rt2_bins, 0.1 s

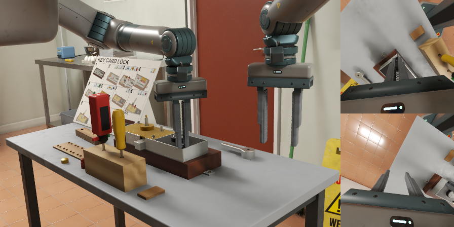R 515 -313 143, 0 0 -100, -34 94 0, 56. L 460 -59 95, 0 0 -100, -87 50 0, 8. Base. Camera -209 -780 417, 64 73 -24, 74 -67 -5

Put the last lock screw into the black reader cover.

0 128 128 128 128 128 128 143 128 128 128 128 128 128 220 128 128 128
